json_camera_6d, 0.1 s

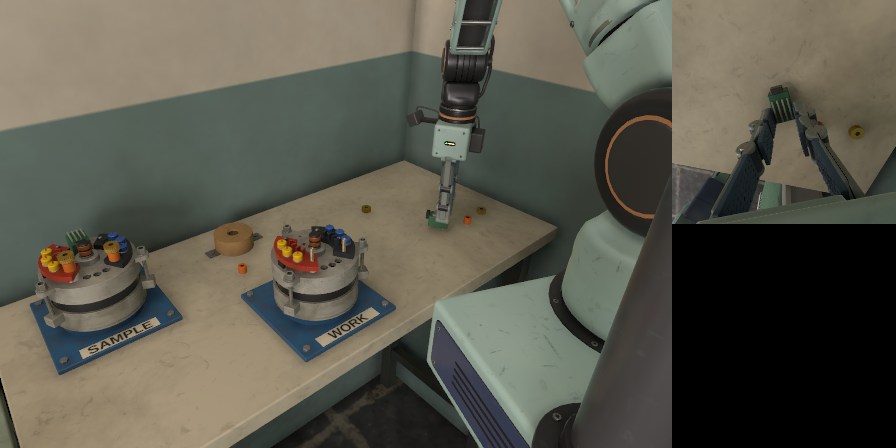R 213 -31 953, 0 86 52, 36 -48 80, 25. Base. Camera 513, 0 -86 -52
{"arm": {"position": [0.213, -0.031, 0.953], "rotation": [-0.931, -0.186, 0.313, 0.364, -0.483, 0.797], "gripper": 0.025}, "base": [0.000, 0.000, 0.000]}

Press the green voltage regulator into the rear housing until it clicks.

{"arm": {"position": [0.200, -0.040, 0.936], "rotation": [-0.969, -0.126, 0.213, 0.248, -0.502, 0.829], "gripper": 0.000}, "base": [0.000, 0.000, 0.000]}
